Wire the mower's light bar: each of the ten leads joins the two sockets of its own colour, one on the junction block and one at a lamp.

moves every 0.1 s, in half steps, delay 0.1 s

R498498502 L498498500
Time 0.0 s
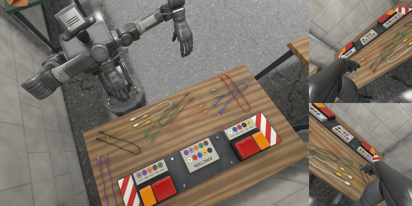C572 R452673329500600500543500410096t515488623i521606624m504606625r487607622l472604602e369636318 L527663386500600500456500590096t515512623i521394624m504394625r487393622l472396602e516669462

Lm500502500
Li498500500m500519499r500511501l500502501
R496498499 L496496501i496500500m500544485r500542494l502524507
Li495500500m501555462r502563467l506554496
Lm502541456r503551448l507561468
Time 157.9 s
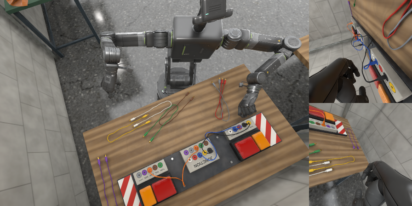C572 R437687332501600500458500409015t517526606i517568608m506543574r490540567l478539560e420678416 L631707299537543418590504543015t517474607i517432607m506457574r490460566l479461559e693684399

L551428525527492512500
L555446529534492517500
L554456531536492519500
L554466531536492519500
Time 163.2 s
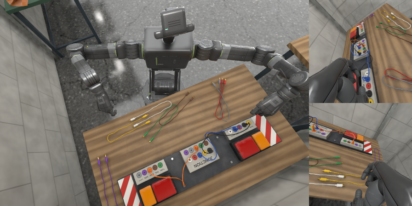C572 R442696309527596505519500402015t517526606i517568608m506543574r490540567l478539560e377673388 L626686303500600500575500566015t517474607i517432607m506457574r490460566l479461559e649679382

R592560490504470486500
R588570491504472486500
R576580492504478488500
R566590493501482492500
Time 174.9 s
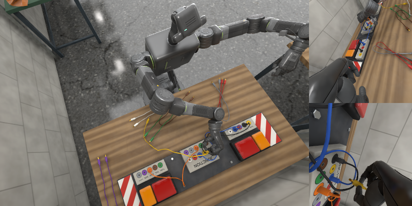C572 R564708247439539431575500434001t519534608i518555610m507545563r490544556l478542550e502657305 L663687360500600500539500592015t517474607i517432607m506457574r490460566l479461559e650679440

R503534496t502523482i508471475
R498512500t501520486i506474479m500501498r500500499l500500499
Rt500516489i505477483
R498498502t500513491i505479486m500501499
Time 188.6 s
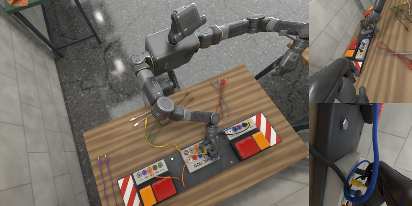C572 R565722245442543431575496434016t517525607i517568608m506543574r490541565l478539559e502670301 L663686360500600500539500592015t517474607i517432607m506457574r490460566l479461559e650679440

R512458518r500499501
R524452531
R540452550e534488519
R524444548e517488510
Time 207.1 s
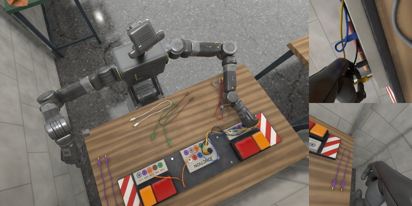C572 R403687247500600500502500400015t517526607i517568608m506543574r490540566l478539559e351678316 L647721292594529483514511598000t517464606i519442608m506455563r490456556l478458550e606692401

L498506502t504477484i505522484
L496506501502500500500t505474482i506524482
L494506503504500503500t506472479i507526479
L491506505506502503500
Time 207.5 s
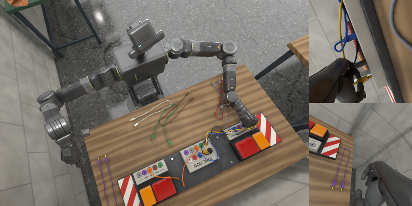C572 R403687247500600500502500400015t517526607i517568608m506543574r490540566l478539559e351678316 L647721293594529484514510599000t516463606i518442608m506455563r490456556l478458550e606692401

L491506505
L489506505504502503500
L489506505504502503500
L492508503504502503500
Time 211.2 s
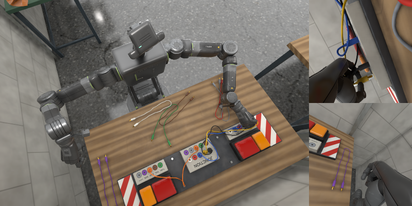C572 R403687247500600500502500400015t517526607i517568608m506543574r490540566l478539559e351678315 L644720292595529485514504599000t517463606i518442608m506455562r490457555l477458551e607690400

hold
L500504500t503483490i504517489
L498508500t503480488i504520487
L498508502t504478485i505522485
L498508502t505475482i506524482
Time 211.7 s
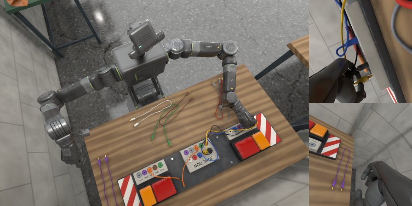C572 R403687247500600500502500400015t517526607i517568608m506543574r490540566l478539559e351678315 L644721292594529485514504599000t517463606i518442608m507455562r490457555l477458551e607690399

L498508502502500502500t505473480i506526480
L496508501501502506500t505472479i507526479
hold
hold
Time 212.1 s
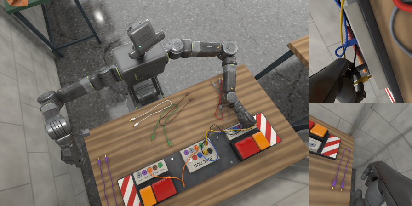C572 R403687247500600500502500400015t517526607i517568608m506543574r490540566l478539559e351678315 L644721292594532486514504599000t517463606i518442608m507455562r490457555l477458551e607690399

L496506501502500500500
hold
hold
hold
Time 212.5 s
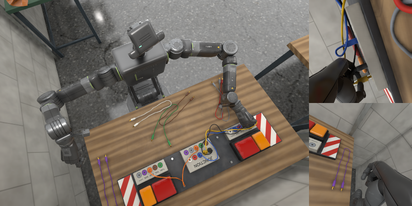C572 R403687247500600500502500400015t517526607i517568608m506543574r490540566l478539559e351678315 L644722292593533486514504599000t517463606i518441608m507455562r490457555l477458551e607690399

L496512501494502501500
L496518501490502503500
L496524501487502504500
L496526501487502504500
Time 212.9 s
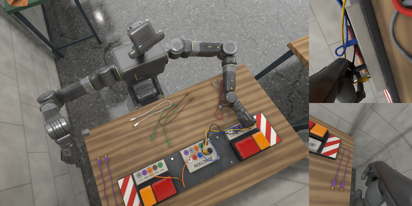C572 R403686247500600500502500400015t517526607i517568608m506543574r490540566l478539559e351678315 L644723292593533484514510599000t516463606i518441608m507454563r490457555l477458551e606691400

L496530501487502504500
L498534502487502504500
hold
L498530500
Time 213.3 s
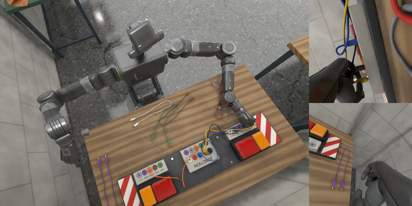C572 R402687247500600500502500400015t517526607i517568608m506543574r490540566l478539559e351678315 L644724292592534480513521597000t513462606i518441608m507454563r490457555l477458551e606693402

L498530500504502501500
L496530499504502503500
L498530500503502504500
L498528500505504505500
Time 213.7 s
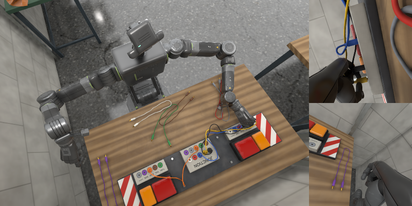C572 R402687247500600500502500400015t517526607i517568608m506543574r490540566l478539559e351678315 L644724292591536480513522597000t513462605i518441608m507454563r490457555l477458551e606693402

L496520499514502498500
L496512499521500493500
L494504497524500487500
L494498499522502487500
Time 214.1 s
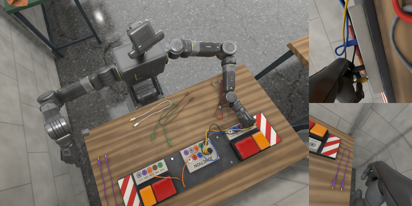C572 R403687247500600500502500400015t517526607i517568608m506543574r490540566l478539559e351679315 L644724292592536483513511598000t514462606i518441608m507454563r490457555l477458551e606692400

L494498499515502490500
L496502501
L496508501496500497500
L496514501492500501500
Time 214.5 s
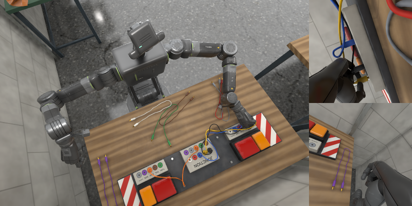C572 R403686247500600500502500400015t517526607i517568608m506543574r490540566l478539559e351678315 L644723292593533485514506599000t516462606i518441608m507454563r490457555l477458551e606691400

L496516501494502501500
hold
hold
hold
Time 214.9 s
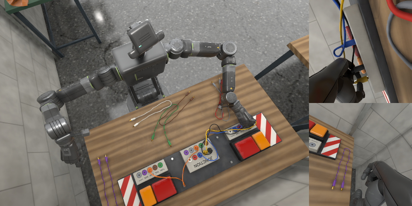C572 R403686247500600500502500400015t517526607i517568608m506543574r490540566l478539559e351678315 L644724292593533484514509599000t515462606i518441608m507455563r490457555l477458551e606692400

Lt506480486i505521485m500501502r500501502l501500501
Lt504495496i502506495m500502507r500502506l501502505
Lt503508500i500495499m500500508r500502509l501502506
Lt503509501i499493500m499501509l501502507
Lt502510502i498493501m499500507r500501505
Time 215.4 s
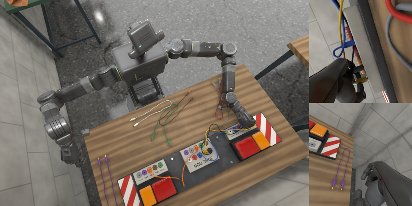C572 R403687247500600500502500400015t517526607i517568608m506543574r490540566l478539559e351678315 L644725292593534484514509599004t517466605i519439607m507455571r490459563l478460556e606692400

Lt500505501i498495501m499501505r500500502l500501503
Lt499501500i499497500r500500501
hold
L500494500506500503500t500499500
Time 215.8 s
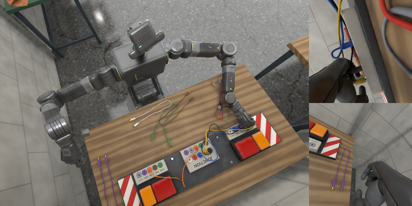C572 R403686247500600500502500400015t517526607i517568608m506543574r490540566l478539559e351678315 L643725292593534484514509599013t517472606i517432608m506456577r490460566l478461560e606692400

L500486498511500508500
L500478498515500510500i500501500m500500499
L501476496513502510500i500502500
L498482498507502507500
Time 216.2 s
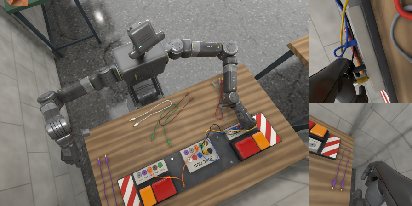C572 R403686247500600500502500400015t517526607i517568608m506543574r490540566l478539559e351679315 L644723292591540487514502599012t517472607i517432608m506456576r490460566l478461560e607690399

Li500502500m500500499r500500501
Lm500500499
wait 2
L500498500t500496500i501505500
hold
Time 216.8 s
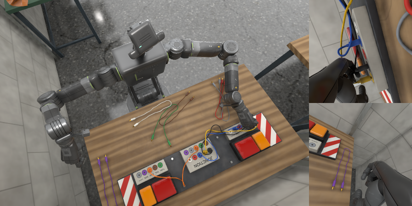C572 R403686247500600500502500400015t517526607i517568608m506543574r490540566l478539559e351678315 L643722291590542487515500599011t518472607i517434608m506457575r490460566l478461560e607689399

Lt500496500i501505500
L500498500i500505500
Lt500498500i500505500
Lt500498500i500505500
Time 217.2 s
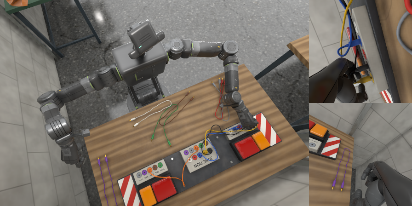C572 R403686247500600500502500400015t517526607i517568608m506543574r490540566l478539559e351678315 L644722291590542487515500599004t518467607i518440608m506457575r490460566l478461560e607689399

Lt500496497i501506497m500500499r500499500
Lt502484490i504517489m500500497r500499498l501499498
Lt504474482i506525480r500500497
L500502502498500502500t504473481i506526479m500500497r500500497l501500497
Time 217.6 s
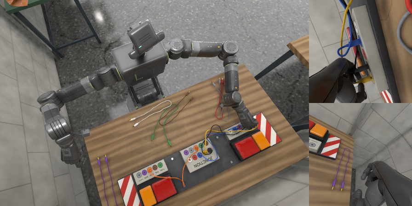C572 R403687247500600500502500400015t517526607i517568608m506543574r490540566l478539559e351678315 L644722291590542487515500599001t518466606i519443607m506457572r490460564l479460559e607689399

L498510502494500503500t504473481m500500497r500500497l501500498
L500514502490500503500t504472480m500500497r500500497l500500498
L500518502492500503500i506526479m500500497r500500497l500500498
L502518500494500503500t505472479i507527478m500500497l500500498
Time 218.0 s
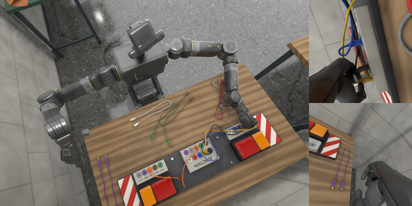C572 R403686247500600500502500400015t517526607i517568608m506543574r490540566l478539559e351678315 L643722291589542484515507599000t516464606i519443608m506457568r490460560l479460555e607690400

Lm500500497r500499497l500499498
hold
Lm500500497l500499498
hold
L500516502m500499498r499499499l500499498
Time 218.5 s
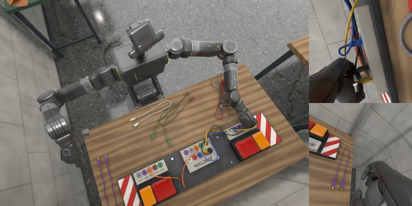C572 R403687247500600500502500400015t517526607i517568608m506543574r490540566l478539559e351678315 L644722291589543483515508599000t515464606i519443607m506456564r490459558l478459553e607690400

L501520504498500502500
L501524504494500503500
L501526504493500505500m500499499r500499499
L501526504496500503500
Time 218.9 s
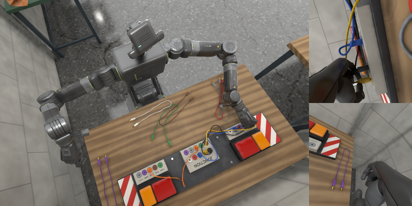C572 R402687247500600500502500400015t517526607i517568608m506543574r490540566l478539559e351678315 L644723291588543482514512598000t513463606i518443608m506455564r490458557l478458551e606691401

L502526502498500502500
hold
hold
L500514500510500499500
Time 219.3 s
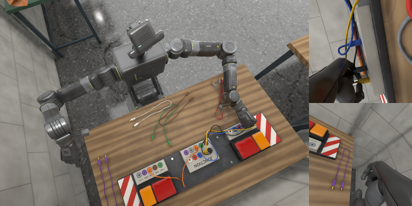C572 R403687247500600500502500400015t517526607i517568608m506543574r490540566l478539559e351678315 L644724291588543481514515598000t513463606i518443607m506454563r490458556l478458551e606691401

L500508500517500496500e501484490
L500506500517500496500e500486486
L500504500513500496500
L497506504
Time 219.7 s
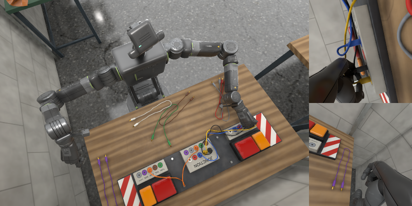C572 R403686247500600500502500400015t517526607i517568608m506543574r490540566l478539559e351678316 L644723291589543485514505599000t513463606i519445607m506455563r490458556l478458551e606689399

L497506504
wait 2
Lt507476482i505523483m500501501
Lt505489492i502511493m500502503r500501504l501501503
Lt504504500i499494500m500501508r500502508l501503505
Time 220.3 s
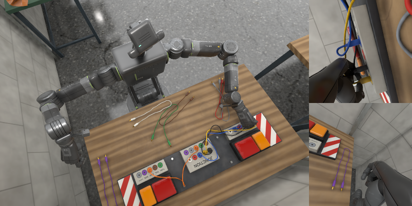C572 R403687247500600500502500400015t517526607i517568608m506543574r490540566l478539559e351678316 L644723291589543485514505599000t514463606i519445607m506455564r490458556l478458551e606689399

Lt503511501i498487501m500502508l500502504
Lt503512501i496486501m500500509r500500506l500501502
Lt503511501i498491501m500499507r500499505l500500502
Lt501503500i499498500m500499505r500500504
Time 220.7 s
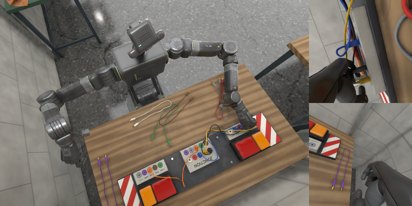C572 R403687247500600500502500400015t517526607i517568608m506543574r490540566l478539559e351678316 L644723291589543485515504599014t517474607i517432608m506457574r490460565l478461556e606689399

Lt500499500i500501500m500499503r500500503
L498494502l500500502
L496484501
L490468503
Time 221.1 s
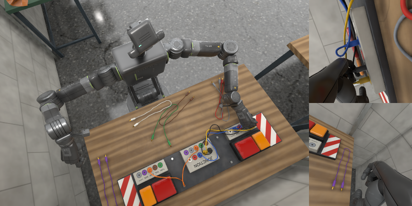C572 R403687247500600500502500400015t517526607i517568608m506543574r490540566l478539559e351678316 L643723291589543485514504599016t517475607i517432608m506456577r490460568l478461558e606689399

L479456505m500500499r500500499l501500501
L459450509
L436450512m500500498r500500498
L438446510
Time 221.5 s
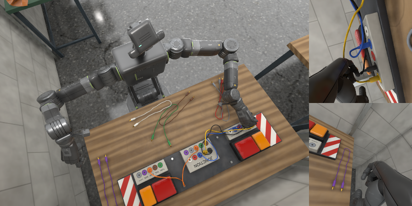C572 R403686247500600500502500400015t517526607i517568608m506543574r490540566l478539559e351678316 L638715292589543485515504599015t517474607i517432608m506456576r490460567l479461559e607687401

L467440506m499500498
L492436503m500500499
L500434502
L500446502
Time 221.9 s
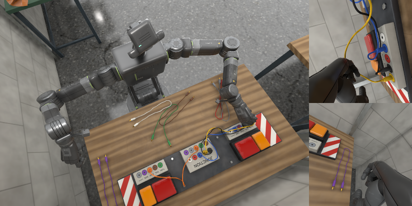C572 R403687247500600500502500400015t517526607i517568608m506543574r490540566l478539559e351678316 L631703293589543485514504599015t517474607i517432608m506456574r490460566l479461559e607684401

L500470502
hold
hold
hold
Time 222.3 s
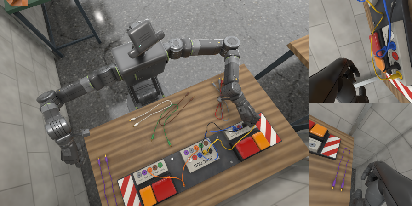C572 R403687247500600500502500400015t517526607i517568608m506543574r490540566l478539559e351678316 L631698293589543485514504599015t517474607i517432608m506456574r490460566l479461559e607683401

hold
hold
L500500502
hold
hold
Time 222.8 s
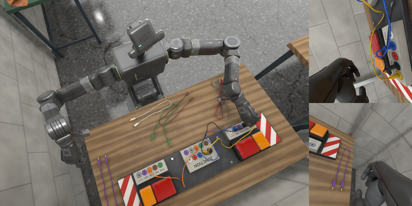C572 R403687247500600500502500400015t517526607i517568608m506543574r490540566l478539559e351678316 L631698293589543485514504599015t517474607i517432608m506456574r490460566l479461559e607683401

hold
B499497504
B497489514
B493476530
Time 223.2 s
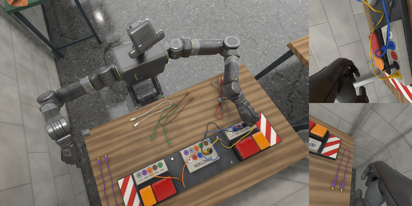C572 R404686246500600500503500400015t517526607i517568608m506543574r490540566l478539559e351678315 L632699295589543486514504599015t517474607i517432608m506456574r490460566l479461559e606683401

B490464546
B488454559
B486447566
B486443571
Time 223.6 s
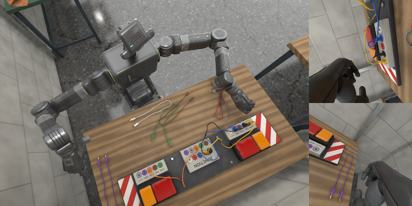C572 R409686234500600500519500402015t517526607i517568608m506543574r490540566l478539559e345678293 L626698319590543501497504600015t517474607i517432608m506456574r490460566l479461559e583683421

B486443573
B487447568
B488453560
B490460551
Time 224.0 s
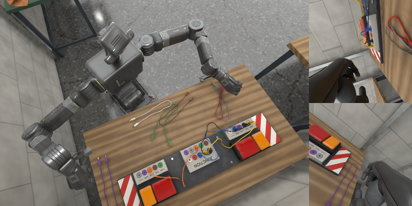C572 R418687220500600500539500408015t517526607i517568608m506543574r490540566l478539559e345678265 L613698348588542519477504597015t517474607i517432608m506456574r490460566l479461559e551683439

B492472537
B495484522
hold
hold
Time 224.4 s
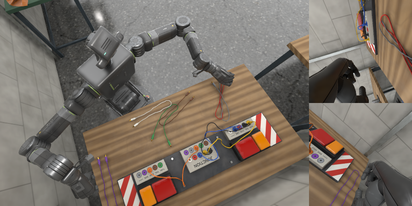C572 R422687216500600500545500411015t517526607i517568608m506543574r490540566l478539559e346678255 L607698357587542526470504595015t517474607i517432608m506456574r490460566l479461559e539683444

hold
hold
hold
hold
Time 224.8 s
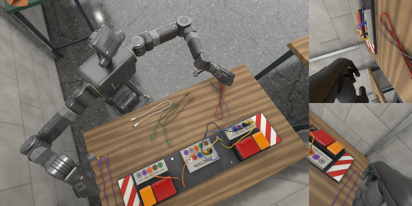C572 R423687216500600500545500411015t517526607i517568608m506543574r490540566l478539559e346678256 L609698357587543526470504595015t517474607i517432608m506456574r490460566l479461559e540683443

hold
hold
L480498487496492512500
L458496470493486523500
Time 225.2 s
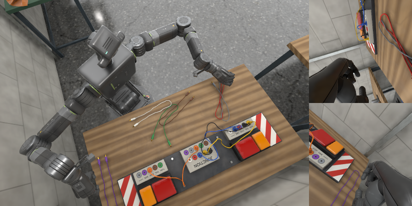C572 R423687216500600500545500411015t517526607i517568608m506543574r490540566l478539559e346678256 L608698357586543526469504595015t517474607i517432608m506456574r490460566l479461559e540683443

L440494454490482529500
L436496451488480531500
L430496448486480532500
L426496448486478530500e517482430
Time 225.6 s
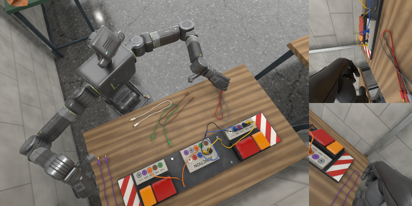C572 R423687216500600500545500411015t517526607i517568608m506543574r490540566l478539559e346678256 L596699348572562532457504590015t517474607i517432608m506456574r490460566l479461559e544681433

L422498447486478530500
L423500445484480530500
L421502443482480530500
L417502443480480528500
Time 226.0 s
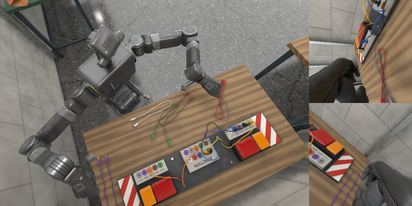C572 R423687216500600500545500411015t517526607i517568608m506543574r490540566l478539559e346678256 L579700336551579533443503582015t517474607i517432608m506456574r490460566l479461559e547679419

L415502442480480526500e503496432
L415504442478480525500e499496431
L415506442478478525500e497502433
L411508442476478527500e495508433
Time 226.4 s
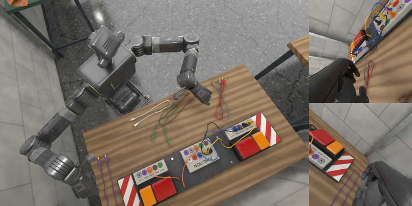C572 R423687216500600500545500411015t517526607i517568608m506543574r490540566l478539559e346678256 L558701322528593525430502571015t517474607i517432608m506456574r490460566l479461559e547678401

L411510442475480525500e492502438
L411512442475480523500e489490444
L411512442475480521500e487478448
L411516442473480521500e487490448
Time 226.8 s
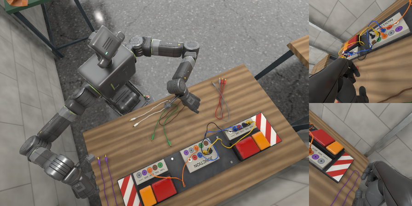C572 R423687216500600500545500411015t517526607i517568608m506543574r490540566l478539559e346678256 L539704308510599511420502560015t517474607i517432608m506456574r490460566l479461559e546677389

L411518442473480521500
L411520442473480521500
L413522444471480518500
L411526444472480516500
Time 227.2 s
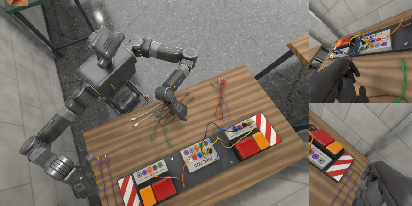C572 R423687216500600500545500411015t517526607i517568608m506543574r490540566l478539559e346678256 L523708296497600494413501549015t517474607i517432608m506456574r490460566l479461559e543679379

L412532446472480514500e468532435
L412536446472480512500e466518439
L414544446470480512500e463514441
L418550449472482510500e459526442
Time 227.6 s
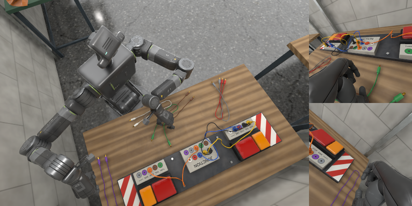C572 R423687216500600500545500411015t517526607i517568608m506543574r490540566l478539559e346678256 L504715283490596474407501536015t517474607i517432608m506456574r490460566l479461559e537685366

L425562454483488508500e455540442
L437566459492494503500e456542450
L457572472e466542465
L474566484498500500500e478536483
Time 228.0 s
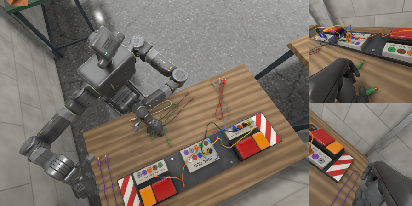C572 R423687216500600500545500411015t517526607i517568608m506543574r490540566l478539559e346678255 L489730272489592463404500529015t517474607i517432608m506456574r490460566l479461559e527694353

L490540497
hold
hold
hold
